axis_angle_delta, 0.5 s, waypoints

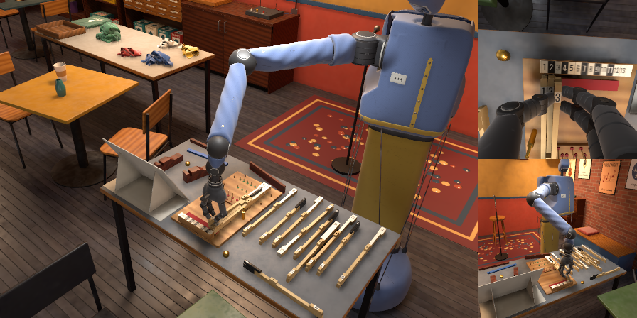R 804 -609 89, 0 -4 -100, -22 -97 3, 6, tips 0 -15 176, 15 14 177, -15 14 178. Base. Camera 1999 87 1293, -75 -37 -55, -45 89 2

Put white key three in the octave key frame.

position: 0.0 0.0 0.0; rotation: -0.33 -0.94 0.03 0.4; gripper: 1.7; thumb: 0.0 -0.6 0.0; index: 0.0 0.6 0.0; middle: 0.0 0.6 0.0
base: 0.0 0.0 0.0
